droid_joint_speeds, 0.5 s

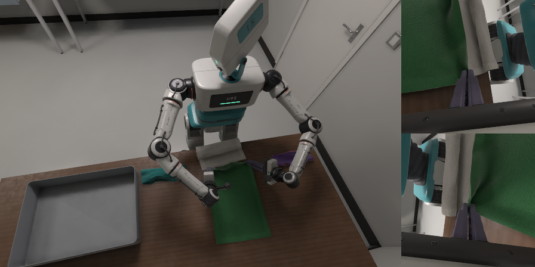R joints 84 26 -108 71 133 -95 -46, 362 -121 850, -71 21 -67, 69 1 -73, 4. L joints 69 35 -85 76 123 -97 -39, 358 120 852, -67 -38 -64, -69 -1 73, 3. Torso joints 345. Base. Camera 718 -305 1888, -49 15 -86, 19 98 6

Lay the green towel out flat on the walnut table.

[-0.15, -0.26, 0.01, -0.59, 0.06, -0.30, -0.20, 0.95, -0.04, -0.25, -0.01, -0.53, 0.05, -0.23, -0.18, 0.99, 0.001, 0.000, 0.000, 0.000]
